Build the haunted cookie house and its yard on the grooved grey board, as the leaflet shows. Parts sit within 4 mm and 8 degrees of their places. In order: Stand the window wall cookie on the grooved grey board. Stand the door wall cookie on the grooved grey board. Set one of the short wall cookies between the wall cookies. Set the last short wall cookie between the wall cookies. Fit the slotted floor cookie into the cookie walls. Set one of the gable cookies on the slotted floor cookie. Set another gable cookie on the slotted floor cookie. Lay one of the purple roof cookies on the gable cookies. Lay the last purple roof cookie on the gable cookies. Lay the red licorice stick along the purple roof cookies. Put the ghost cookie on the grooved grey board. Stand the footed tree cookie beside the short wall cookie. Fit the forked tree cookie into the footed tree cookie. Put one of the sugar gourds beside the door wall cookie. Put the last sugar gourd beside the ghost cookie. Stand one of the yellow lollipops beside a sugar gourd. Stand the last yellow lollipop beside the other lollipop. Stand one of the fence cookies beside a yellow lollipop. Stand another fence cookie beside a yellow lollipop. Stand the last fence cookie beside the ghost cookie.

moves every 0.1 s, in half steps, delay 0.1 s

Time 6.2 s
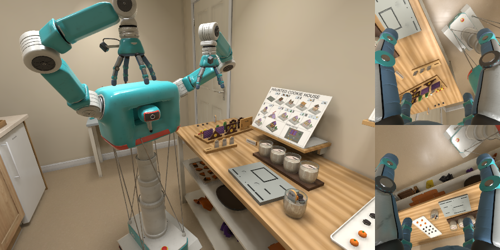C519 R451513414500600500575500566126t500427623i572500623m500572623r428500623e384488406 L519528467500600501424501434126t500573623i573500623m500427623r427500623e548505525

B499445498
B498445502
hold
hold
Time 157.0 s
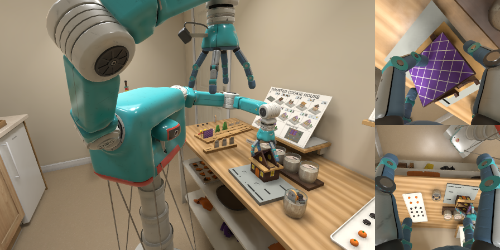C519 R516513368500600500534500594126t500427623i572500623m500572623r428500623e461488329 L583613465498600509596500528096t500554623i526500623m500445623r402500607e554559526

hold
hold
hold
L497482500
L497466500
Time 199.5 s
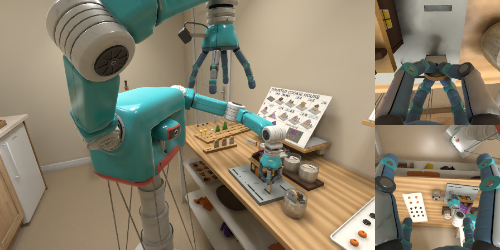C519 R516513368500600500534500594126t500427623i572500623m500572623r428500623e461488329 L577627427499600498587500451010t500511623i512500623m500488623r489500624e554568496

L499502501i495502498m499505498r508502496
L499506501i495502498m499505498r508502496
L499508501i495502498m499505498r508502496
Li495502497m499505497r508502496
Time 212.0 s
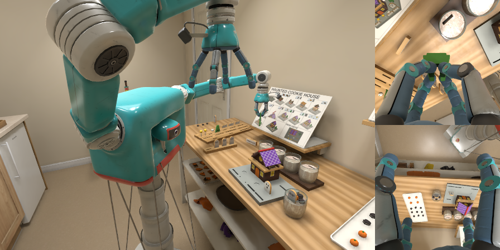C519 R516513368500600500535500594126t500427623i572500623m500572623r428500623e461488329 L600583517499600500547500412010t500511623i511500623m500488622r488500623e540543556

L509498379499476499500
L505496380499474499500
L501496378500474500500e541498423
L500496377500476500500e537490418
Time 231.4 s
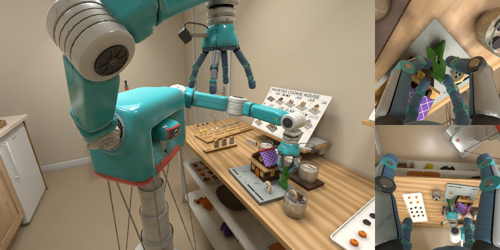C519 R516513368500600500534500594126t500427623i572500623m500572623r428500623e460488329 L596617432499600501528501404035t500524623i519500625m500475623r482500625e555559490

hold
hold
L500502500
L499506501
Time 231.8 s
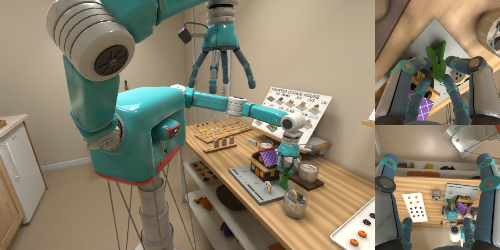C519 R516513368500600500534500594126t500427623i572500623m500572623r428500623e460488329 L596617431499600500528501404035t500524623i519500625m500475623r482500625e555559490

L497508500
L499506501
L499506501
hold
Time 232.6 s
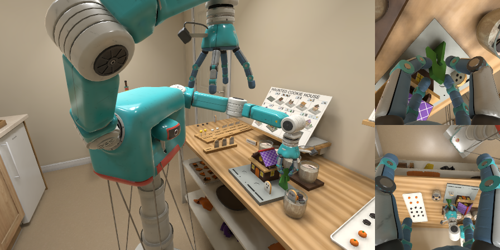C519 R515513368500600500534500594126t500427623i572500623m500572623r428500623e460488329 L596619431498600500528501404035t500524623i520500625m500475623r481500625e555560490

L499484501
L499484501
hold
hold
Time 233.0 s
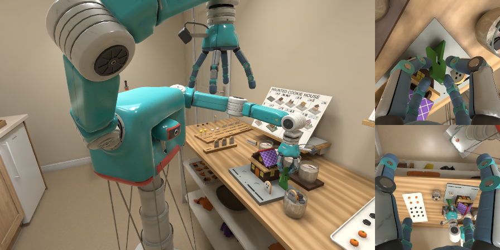C519 R516513368500600500535500594126t500427623i572500623m500572623r428500623e460488329 L596617431498600500528501404035t500524623i520500625m500475623r481500626e555559490

hold
L500504500
L500510500
L499512501
L499508501
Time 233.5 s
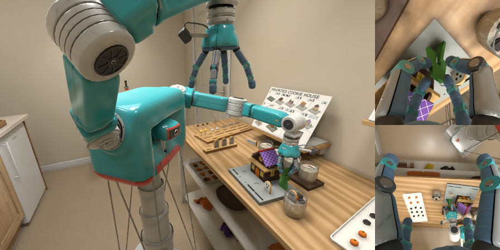C519 R516513368500600500534500594126t500427623i572500623m500572623r428500623e460488329 L596618431498600500528501404035t500524623i520500625m500475623r481500626e555560490

hold
hold
hold
L499492501
L499484501
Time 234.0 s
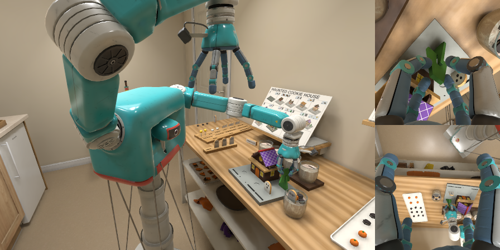C519 R515513368500600500534500594126t500427623i572500623m500572623r428500623e461488329 L596619431498600500528501404035t500524623i520500625m500475623r481500625e555560490

L499486501
hold
hold
hold
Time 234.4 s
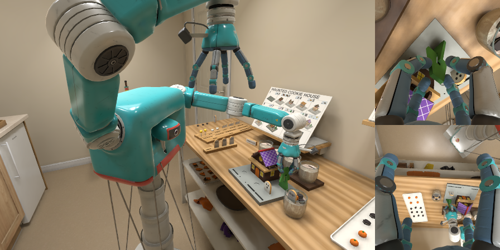C519 R516513368500600500535500594126t500427623i572500623m500572623r428500623e460488329 L596617431498600500528501404035t500524623i520500625m500475623r481500626e555559490

L500500500
L500502500
L499502501
L497500503
hold
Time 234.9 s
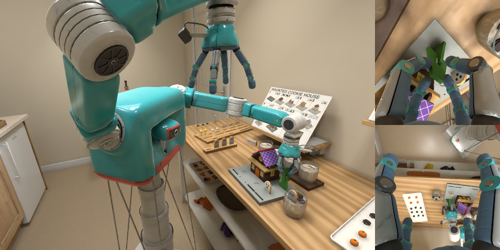C519 R516513368500600500534500594126t500427623i572500623m500572623r428500623e460488329 L597618431498600500528501404035t500524623i520500625m500475623r481500626e555559490

L496498501
L496498498
L497500497
L499502499
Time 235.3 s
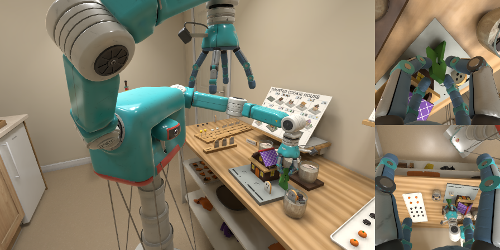C519 R516513368500600500534500594126t500427623i572500623m500572623r428500623e460488329 L596618431498600500528501404035t500524623i520500625m500475623r481500626e555560490

L500504503
hold
hold
hold
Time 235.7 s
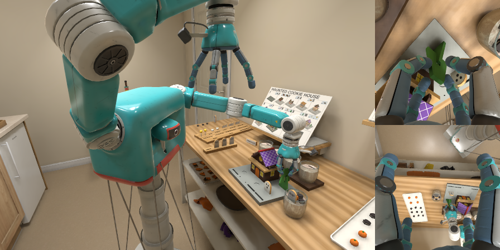C519 R515513368500600500534500594126t500427623i572500623m500572623r428500623e460488329 L596619431498600500528501404035t500524623i520500625m500475623r481500626e555560490

L499492501
L499484501
L499484501
hold
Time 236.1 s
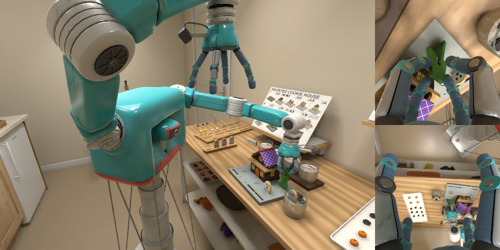C519 R516513368500600500534500594126t500427623i572500623m500572623r428500623e460488329 L596617432498600500528501404035t500524623i520500625m500475623r481500626e555559490

hold
hold
L501502499
L503506497
L500506500
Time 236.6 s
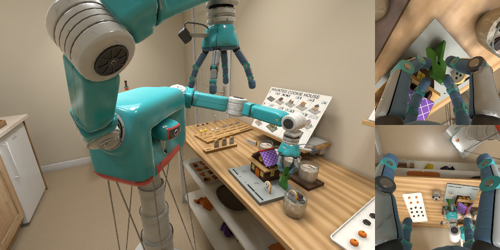C519 R516513368500600500535500594126t500427623i572500623m500572623r428500623e460488329 L597617431498600500528501404035t500524623i520500625m500475623r481500626e555559489

hold
L496498504
L496498501
L496498498
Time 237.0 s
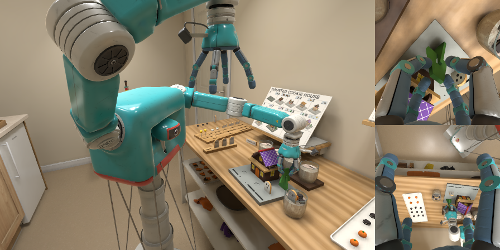C519 R516513368500600500534500594126t500427623i572500623m500572623r428500623e460488329 L597618431498600500528501404035t500524623i520500625m500475623r481500626e555560490

L497500497
L500502500
L500504503
L499504501
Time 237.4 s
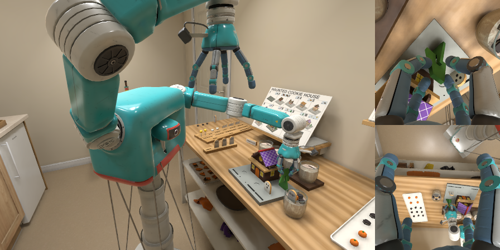C519 R515513368500600500534500594126t500427623i572500623m500572623r428500623e460488329 L597619431498600500528501404035t500524623i520500625m500475623r481500626e555560489

hold
hold
L499492501
L499484501
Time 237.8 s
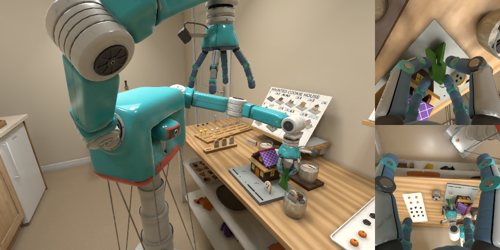C519 R515513368500600500534500594126t500427623i572500623m500572623r428500623e460488329 L597619431498600500528501404035t500524623i520500625m500475623r481500626e555560489

hold
L499492501
hold
hold
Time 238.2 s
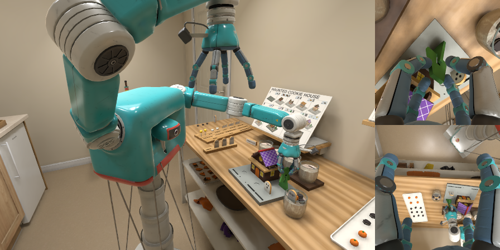C519 R516513368500600500535500594126t500427623i572500623m500572623r428500623e460488329 L597617431498600500528501404035t500524623i520500625m500475623r481500626e555559490

L499500499
L500504500
hold
L498500504
L497498503
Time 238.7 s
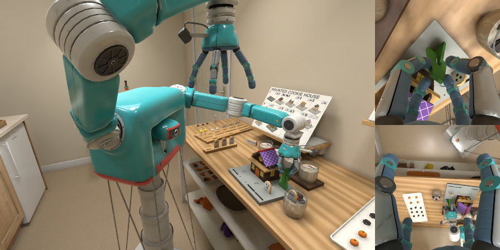C519 R516513368500600500534500594126t500427623i572500623m500572623r428500623e460488329 L597618431498600500528501404035t500524623i520500625m500475623r481500626e555559489

L496498501
L496498498
L497500497
L499502499
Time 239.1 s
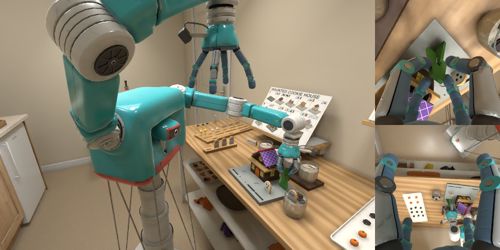C519 R516513368500600500534500594126t500427623i572500623m500572623r428500623e460488329 L596618431498600500528501404035t500524623i520500625m500475623r481500626e555560489

L499504501
hold
L500502503
hold
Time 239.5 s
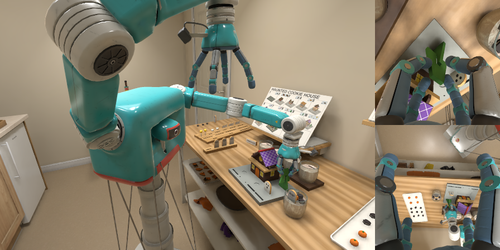C519 R515513368500600500534500594126t500427623i572500623m500572623r428500623e460488329 L596619431498600500528501404035t500524623i520500625m500475623r481500626e555560489

hold
L499496501
L499492501
L499488501
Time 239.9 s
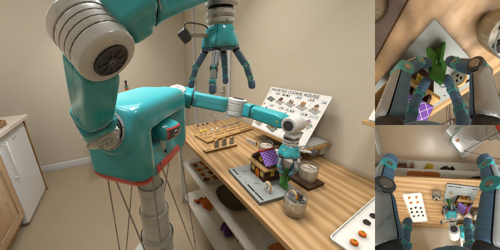C519 R515513368500600500534500594126t500427623i572500623m500572623r428500623e460488329 L597619431498600500528501404035t500524623i520500625m500475623r481500626e555560490

L497486500
L497488500
hold
hold
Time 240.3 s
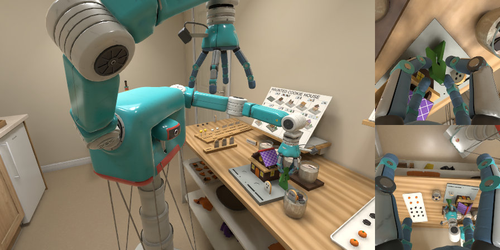C519 R515513368500600500535500594126t500427623i572500623m500572623r428500623e460488329 L596617431498600500528501404035t500524623i520500625m500475623r481500626e555559490

hold
L500502500
L500506500
L499506501
L499500501
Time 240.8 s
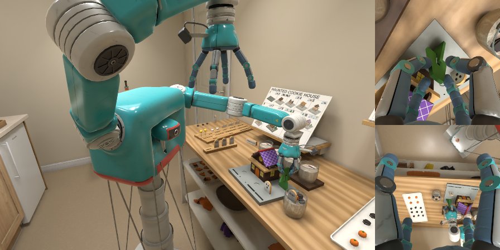C519 R516513368500600500534500594126t500427623i572500623m500572623r428500623e460488329 L597618431498600500528501404035t500524623i520500625m500475623r481500626e555559489

hold
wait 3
L499498501
L499500501
L497502500
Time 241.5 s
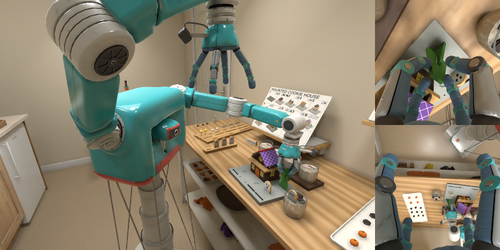C519 R516513368500600500534500594126t500427623i572500623m500572623r428500623e460488329 L597618431498600500528501404035t500524623i520500625m500475623r481500626e555559489

L497504500
hold
hold
L499496501
L499492501
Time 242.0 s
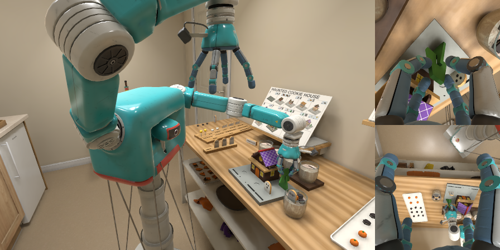C519 R515513368500600500534500594126t500427623i572500623m500572623r428500623e460488329 L597619431498600500528501404035t500524623i520500625m500475623r481500626e555560489

hold
L497494503
L497494503
hold
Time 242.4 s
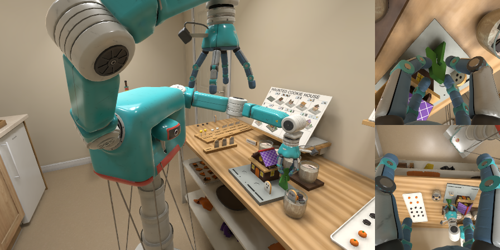C519 R516513367500600500535500594126t500427623i572500623m500572623r428500623e460488329 L596618431498600500528501404035t500524623i520500625m500475623r481500626e555559490

hold
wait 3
L496498498
hold
hold
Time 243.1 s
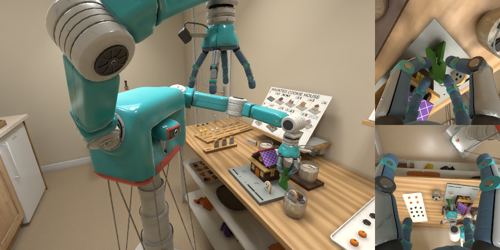C519 R516513368500600500534500594126t500427623i572500623m500572623r428500623e460488329 L596618431498600500528501404035t500524623i520500625m500475623r481500626e555559490

hold
L499498501
L499500501
L499502501
L499504501
hold
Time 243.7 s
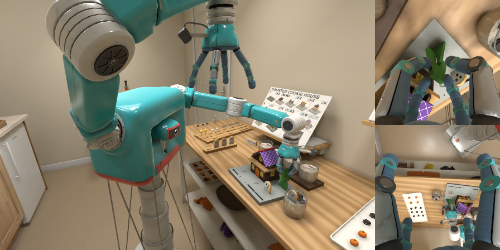C519 R516513368500600500534500594126t500427623i572500623m500572623r428500623e460488329 L596619431498600500528501404035t500524623i520500625m500475623r481500626e555560490

hold
L500498500
L500494500
L499492501
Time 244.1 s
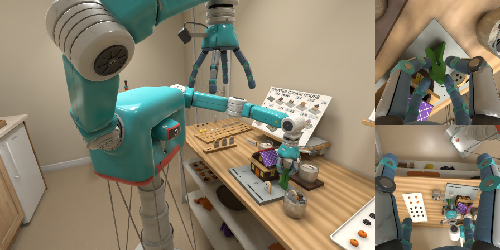C519 R515513368500600500534500594126t500427623i572500623m500572623r428500623e460488329 L596619431498600500528501404035t500524623i520500625m500475623r481500626e555560490

hold
hold
hold
L500496500
hold
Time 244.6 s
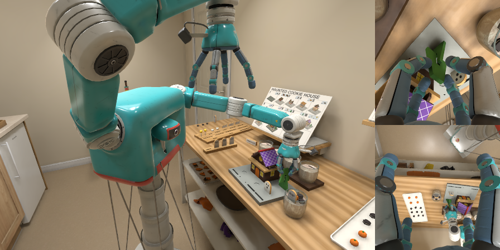C519 R516513368500600500535500594126t500427623i572500623m500572623r428500623e460488329 L596618431498600500528501404035t500524623i520500625m500475623r481500626e555559490

hold
hold
L497500500
L499502501
L499504501
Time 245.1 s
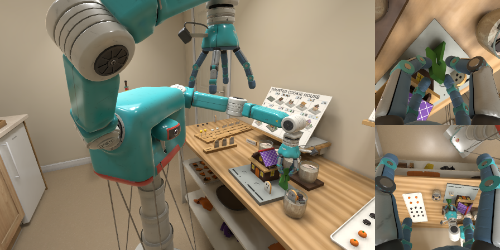C519 R516513368500600500534500594126t500427623i572500623m500572623r428500623e460488329 L596619431498600500528501404035t500524623i520500625m500475623r481500626e555560490

L499504501
hold
hold
L500498500
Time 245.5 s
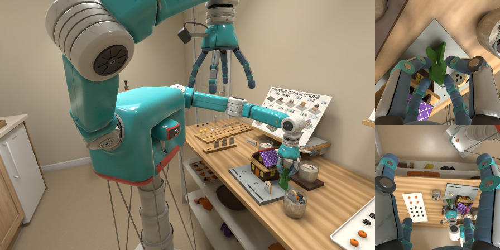C519 R515513368500600500534500594126t500427623i572500623m500572623r428500623e460488329 L596619431498600500528501404035t500524623i520500625m500475623r481500626e555560489

L500494500
hold
hold
hold
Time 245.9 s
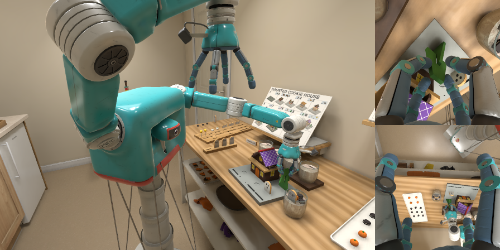C519 R516513368500600500534500594126t500427623i572500623m500572623r428500623e460488329 L597619431498600500528501404035t500524623i520500625m500475623r481500626e555559489

L497498503
hold
hold
hold
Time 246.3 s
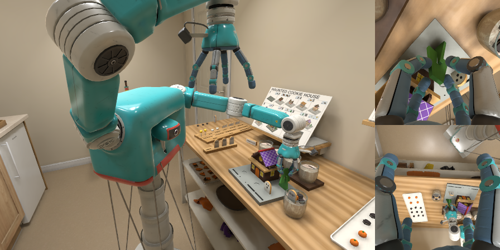C519 R516513368500600500534500594126t500427623i572500623m500572623r428500623e460488329 L596619431498600500528501404035t500524623i520500625m500475623r481500626e555560490

hold
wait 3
L499496499
L499494499
hold
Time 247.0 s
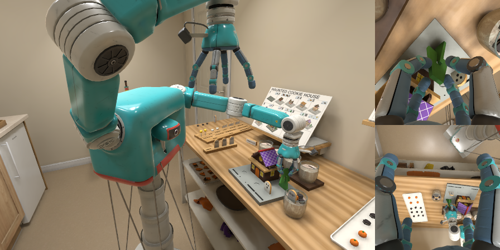C519 R516513368500600500534500594126t500427623i572500623m500572623r428500623e460488329 L596619431498600500528501404035t500524623i520500625m500475623r481500626e555559489

hold
hold
L499492501
L499488501
L500486500498500504500
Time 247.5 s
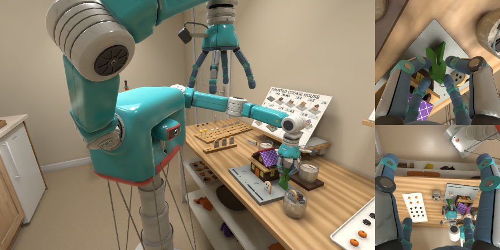C519 R516513368500600500534500594126t500427623i572500623m500572623r428500623e460488329 L596618431498600500528501404035t500524623i520500625m500475623r481500626e555559490

L503490500498500507500
hold
L500500500499500501500
L499502501
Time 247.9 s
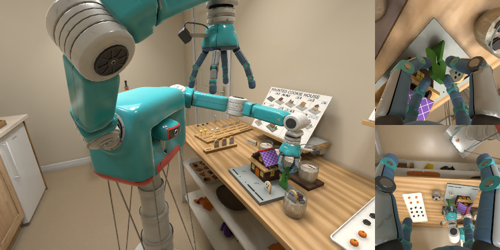C519 R516513367500600500535500594126t500427623i572500623m500572623r428500623e460488329 L597617431495600499528501404035t500524623i520500625m500475623r481500626e555558488

L499504501
hold
hold
hold
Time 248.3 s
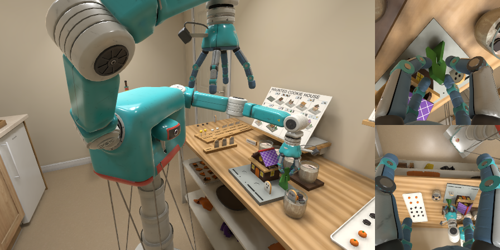C519 R516513367500600500534500594126t500427623i572500623m500572623r428500623e460488329 L597618431495600499528501404035t500524623i520500625m500475623r481500626e554559488

L497498503
hold
L500498503
L500500503
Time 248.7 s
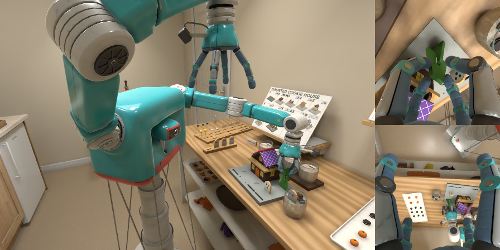C519 R516513368500600500534500594126t500427623i572500623m500572623r428500623e460488329 L597618431495600499528501404035t500524623i520500625m500475623r481500626e555559488

hold
hold
hold
L497498500
L497502500
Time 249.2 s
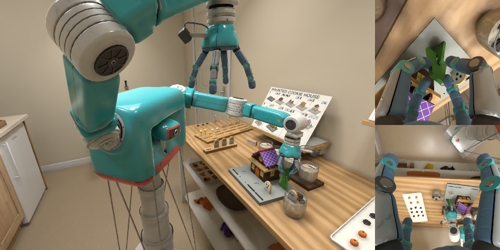C519 R516513368500600500534500594126t500427623i572500623m500572623r428500623e460488329 L597618432495600499528501404035t500524623i520500625m500475623r481500626e555559489

L497504500
L499504501
hold
hold
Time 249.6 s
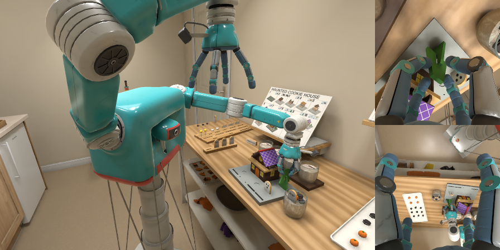C519 R516513368500600500534500594126t500427623i572500623m500572623r428500623e460488329 L597620432495600499528501404035t500524623i520500625m500475623r481500626e554560488

hold
L496502498502500496500
L494510500502500493500
L494516500
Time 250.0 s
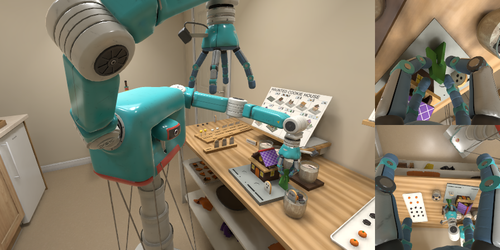C519 R516513368500600500534500594126t500427623i572500623m500572623r428500623e460488329 L597620431496600500528501404035t500524623i520500625m500475623r481500626e554561489

L499520501
L500520500
L499516501
L497512500
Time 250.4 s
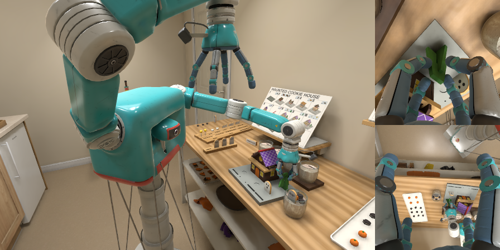C519 R516513367500600500535500594126t500427623i572500623m500572623r428500623e460488329 L597625431498600500528501404035t500524623i520500625m500475623r481500626e554563488

L497508500
hold
hold
hold
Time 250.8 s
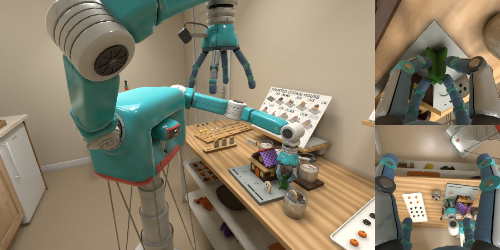C519 R516513368500600500534500594126t500427623i572500623m500572623r428500623e460488329 L596627431498600500528500404035t500524623i520500625m500475623r481500626e553563488

Li502500500r498500500
hold
Li502500500r498500500
Li503500500r497500500
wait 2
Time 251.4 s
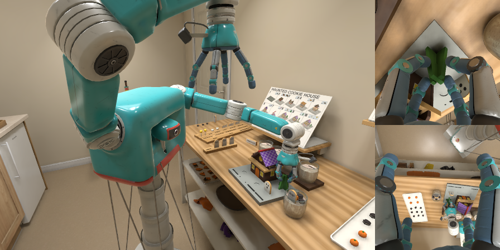C519 R516513368500600500534500594126t500427623i572500623m500572623r428500623e460488329 L596627431498600500528500404035t500524623i523500625m500475623r477500626e553563488

Li502500500r498500500
Li502500500r498500500
Li502500500r498500500
Li502500499r498500499
Lr498500499
Lr498500499
L499494501i499500499
L499478501r500500499
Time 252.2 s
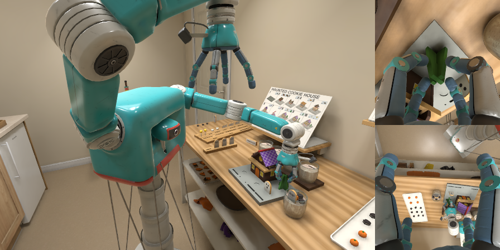C519 R516513368500600500534500594126t500427623i572500623m500572623r428500623e460488329 L596627431498600500528500404035t500524623i526500624m500475623r474500625e554563488

L499458501
L499434501r501500499
L499416501r501500499
L500400508
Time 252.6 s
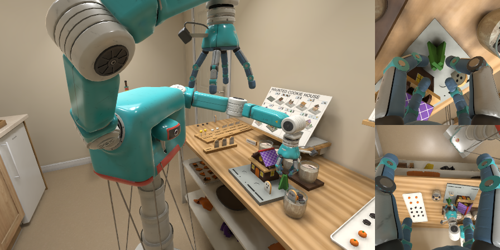C519 R516513368500600500534500594126t500427623i572500623m500572623r428500623e460488329 L597614432498600500528500404035t500524623i525500623m500475623r475500624e555557490

L499398523500496500500
L503418557501490499500
L505448590501484499500e510488585
L505476608500480500500
